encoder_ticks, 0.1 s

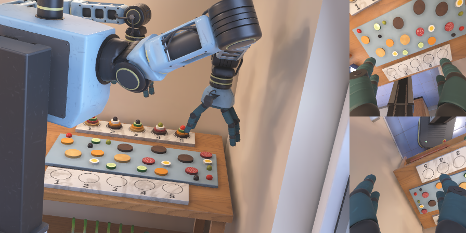R joints 24 128 -34 139 112 -63 -66, 294 -374 254, 0 0 -100, 0 100 0, 112, tips 19 -66 131, 19 66 131, -19 66 131, -19 -66 131. L joints 92 8 -84 91 -88 96 -6, 409 -53 278, 0 0 -100, 0 -100 0, 112, tips 19 66 131, 19 -66 131, -19 -66 131, -19 66 131. Torso joints 825. Base. Camera -1023 -779 804, 87 34 -35, 41 -90 13
2324,3503,1666,3624,3320,1334,1300,112,19,-66,131,19,66,131,-19,66,131,-19,-66,131,3099,2136,1089,3088,1052,3140,1978,112,19,66,131,19,-66,131,-19,-66,131,-19,66,131,825,0,0,2048

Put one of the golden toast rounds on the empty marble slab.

2326,3505,1664,3625,3320,1335,1299,112,19,-66,131,19,66,131,-19,66,131,-19,-66,131,3099,2136,1089,3091,1051,3140,1981,112,19,66,131,19,-66,131,-19,-66,131,-19,66,131,825,13,5,2020
